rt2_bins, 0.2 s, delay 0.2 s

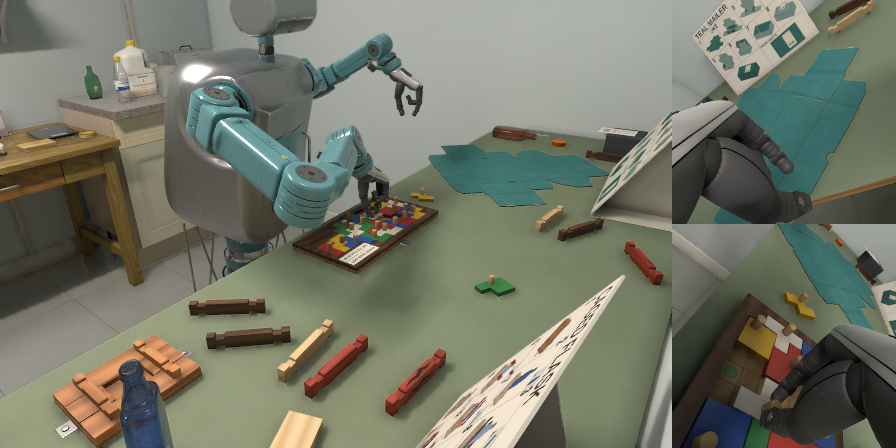R 381 -5 818, -1 -2 -100, 54 84 -3, 2, tips 15 34 125, 16 58 125, 7 44 69. L 381 440 974, 0 0 -100, -100 0 0, 12, tips 15 -27 125, 15 -66 126, 6 -44 74. Base. Camera 657 -1071 1310, -30 85 -43, 95 32 -3

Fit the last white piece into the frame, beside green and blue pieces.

0 128 128 128 128 128 128 241 128 126 128 128 129 128 128 128 128 128 128 128 128 128 128 221 128 128 128 128 128 128 128 128 128 128 128 128
